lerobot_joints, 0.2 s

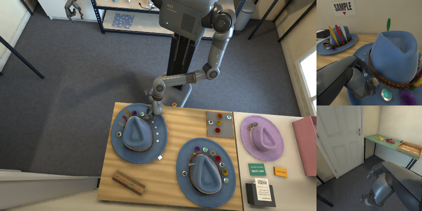R joints -49 55 57 102 93 -65 19, 294 -669 1131, 25 44 -86, 77 -63 -10, 31, tips 17 14 123, 26 79 125, 6 44 75, -13 40 67. L joints 20 18 -51 88 -13 -75 127, 590 60 905, 36 -36 -86, -56 -82 11, 17, tips 17 -23 123, 26 -70 125, 6 -44 75, -13 -40 66. Torso joints 799. Base. Camera 912 257 1963, -36 -16 -92, -48 88 4
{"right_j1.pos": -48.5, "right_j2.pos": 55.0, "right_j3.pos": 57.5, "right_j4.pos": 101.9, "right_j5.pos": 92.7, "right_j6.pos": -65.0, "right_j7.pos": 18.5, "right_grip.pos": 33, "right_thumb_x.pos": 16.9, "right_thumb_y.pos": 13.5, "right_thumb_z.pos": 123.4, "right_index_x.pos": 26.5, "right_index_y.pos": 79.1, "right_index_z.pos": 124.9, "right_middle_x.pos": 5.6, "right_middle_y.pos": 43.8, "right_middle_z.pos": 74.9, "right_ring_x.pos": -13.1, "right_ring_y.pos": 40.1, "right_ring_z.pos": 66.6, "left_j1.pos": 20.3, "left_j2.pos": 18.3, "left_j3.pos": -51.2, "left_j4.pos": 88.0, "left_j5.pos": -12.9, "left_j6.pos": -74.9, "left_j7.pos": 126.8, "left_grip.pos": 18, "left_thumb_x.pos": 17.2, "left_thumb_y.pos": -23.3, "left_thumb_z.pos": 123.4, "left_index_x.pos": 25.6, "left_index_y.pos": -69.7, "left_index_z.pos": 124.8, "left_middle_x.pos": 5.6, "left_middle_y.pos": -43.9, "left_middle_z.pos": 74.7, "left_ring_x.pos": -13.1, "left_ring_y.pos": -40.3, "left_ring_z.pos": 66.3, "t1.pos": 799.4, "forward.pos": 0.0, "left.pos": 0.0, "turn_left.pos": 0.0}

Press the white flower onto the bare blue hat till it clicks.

{"right_j1.pos": -48.6, "right_j2.pos": 54.9, "right_j3.pos": 57.5, "right_j4.pos": 101.9, "right_j5.pos": 92.7, "right_j6.pos": -65.0, "right_j7.pos": 18.5, "right_grip.pos": 33, "right_thumb_x.pos": 17.0, "right_thumb_y.pos": 13.3, "right_thumb_z.pos": 123.4, "right_index_x.pos": 26.1, "right_index_y.pos": 78.6, "right_index_z.pos": 124.8, "right_middle_x.pos": 5.6, "right_middle_y.pos": 43.8, "right_middle_z.pos": 75.0, "right_ring_x.pos": -13.3, "right_ring_y.pos": 40.1, "right_ring_z.pos": 66.7, "left_j1.pos": 20.4, "left_j2.pos": 17.0, "left_j3.pos": -50.4, "left_j4.pos": 87.0, "left_j5.pos": -12.8, "left_j6.pos": -76.3, "left_j7.pos": 128.1, "left_grip.pos": 2, "left_thumb_x.pos": 17.2, "left_thumb_y.pos": -34.3, "left_thumb_z.pos": 123.4, "left_index_x.pos": 24.6, "left_index_y.pos": -58.7, "left_index_z.pos": 124.8, "left_middle_x.pos": 5.6, "left_middle_y.pos": -43.9, "left_middle_z.pos": 74.9, "left_ring_x.pos": -13.2, "left_ring_y.pos": -40.5, "left_ring_z.pos": 66.2, "t1.pos": 799.4, "forward.pos": -0.2, "left.pos": 0.0, "turn_left.pos": 0.0}
